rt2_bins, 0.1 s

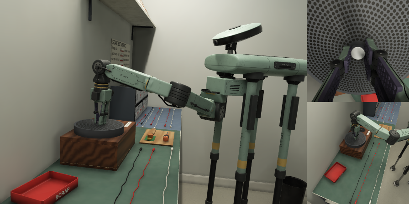R 808 33 178, 2 -1 -100, -73 68 -2, 22. Base. Camera 866 1229 462, -25 -96 -15, -97 24 7

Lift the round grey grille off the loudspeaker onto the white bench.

0 127 130 128 128 128 128 226 128 128 128
